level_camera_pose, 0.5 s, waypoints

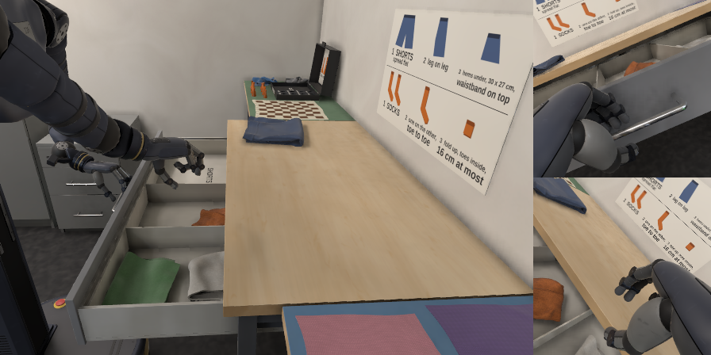R -176 370 734, 30 93 23, 73 -38 57, 44, tips 15 17 124, 24 76 126, 6 76 125, -10 40 66, -21 39 60. L -450 567 980, 46 84 -30, -89 45 -8, 28, tips 15 -26 125, 21 -69 126, 4 -69 126, -13 -69 122, -27 -71 109. Base. Camera 624, 2 45 89, 100 -4 0
R456593434530593523573462557044t500500500i500500500m500500500r500500500l500500500 L387642495546584470411545492028t500500500i500500500m500500500r500500500l500500500 B500500500

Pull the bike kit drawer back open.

R456593434530593523573462557043i500499500 L389645494545584470411545492021t500494500i500506500m500507500r500505500l500505500 B500500499
